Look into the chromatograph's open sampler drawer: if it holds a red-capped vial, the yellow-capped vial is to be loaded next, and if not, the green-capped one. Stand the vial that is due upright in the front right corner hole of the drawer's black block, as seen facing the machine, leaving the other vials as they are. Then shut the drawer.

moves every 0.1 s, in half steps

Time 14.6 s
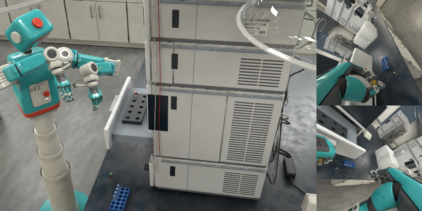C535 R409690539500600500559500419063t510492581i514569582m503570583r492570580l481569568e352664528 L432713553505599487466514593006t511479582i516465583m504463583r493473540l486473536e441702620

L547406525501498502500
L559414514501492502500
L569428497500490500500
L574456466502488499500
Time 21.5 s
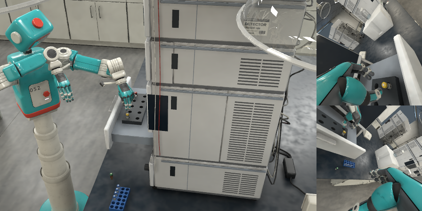C535 R409690539500600500559500419063t510492581i514569582m503570583r492570580l481569568e352664528 L465701536506599491451511586023t510486582i515453582m504453583r494473543l486475539e441695599

L449472552500490496500
L432488573501486493500
L424496583501484493500
L420500585502484495500
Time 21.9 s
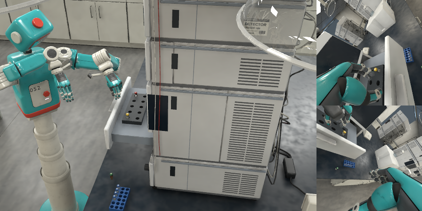C535 R409690539500600500559500419063t510492581i514569582m503570583r492570580l481569568e352664528 L452699551512599492443514581023t510486582i515453582m504453583r494473543l486475539e443697610

L421504583502484495500
L425522572502484495500
L431542556501482493500
L454564525502482495500
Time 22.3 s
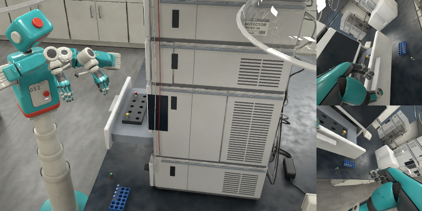C535 R409690539500600500559500419063t510492581i514569582m503570583r492570580l481569568e352664528 L440703564517598494435516575023t510486582i515453582m504453583r494473543l486475539e442697621

L479574497502486495500e495526498
L497560484502492495500
L508538488499494494500
L514520491498496492500
